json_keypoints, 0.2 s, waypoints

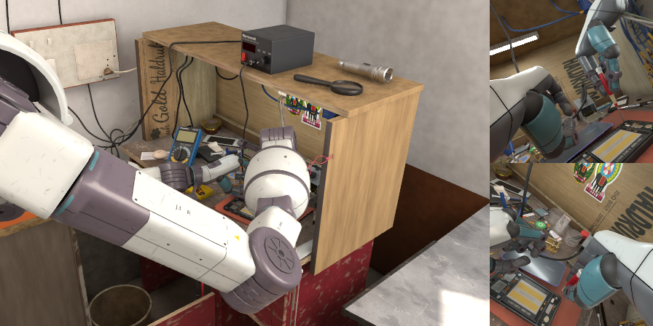R 798 -5 855, -1 11 -99, 93 37 3, 0, tips 21 44 153, 24 70 155, 9 56 79. L 790 97 827, 69 -31 -65, -65 11 -75, 0, tips 24 -45 133, 27 -72 136, 9 -54 92. Base. Camera -74 -853 1592, 58 66 -47, 76 -65 3
{"right": {"points": [798.4, -17.7, 974.0, 788.4, -8.3, 854.3, 806.9, -0.9, 855.0], "thumb": [21.3, 43.8, 152.6], "index": [24.4, 69.9, 154.7], "middle": [8.8, 55.7, 78.7]}, "left": {"points": [707.3, 134.3, 905.0, 783.8, 98.0, 819.3, 796.8, 95.8, 834.3], "thumb": [23.9, -45.1, 132.9], "index": [26.9, -71.8, 135.7], "middle": [8.7, -54.1, 92.5]}, "base": [0.0, 0.0, 0.000]}

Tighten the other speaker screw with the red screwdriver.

{"right": {"points": [788.4, -13.4, 972.2, 786.5, -0.3, 852.5, 805.1, -7.6, 853.1], "thumb": [23.6, 57.1, 148.8], "index": [26.4, 56.2, 149.8]}, "left": {"points": [707.5, 135.3, 904.8, 784.1, 99.1, 819.2, 797.1, 96.8, 834.2], "thumb": [23.6, -44.7, 133.1], "index": [26.7, -72.1, 135.6], "middle": [8.7, -53.7, 91.6]}, "base": [0.0, -0.1, 0.000]}
